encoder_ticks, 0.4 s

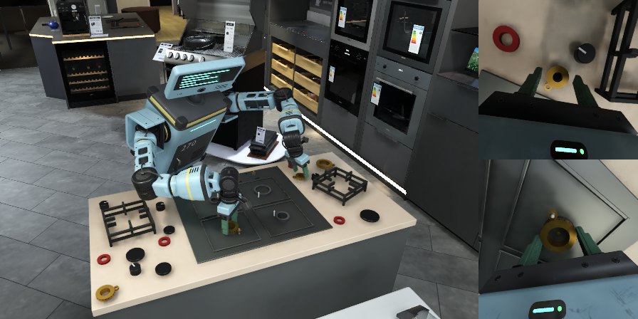R joints 108 43 -72 83 -99 99 23, 587 -298 902, 0 0 -100, 25 -97 0, 66. L joints 133 24 -111 83 -91 89 -49, 596 203 907, 10 33 -94, 96 -27 1, 62. Torso joints 376. Base. Camera 1318 -1127 1812, -55 67 -49, 77 64 0
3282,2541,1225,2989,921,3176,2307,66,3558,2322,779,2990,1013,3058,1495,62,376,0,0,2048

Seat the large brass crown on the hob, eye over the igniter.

3281,2542,1224,2991,919,3175,2308,53,3545,2321,775,2989,1003,3047,1499,62,376,0,0,2048
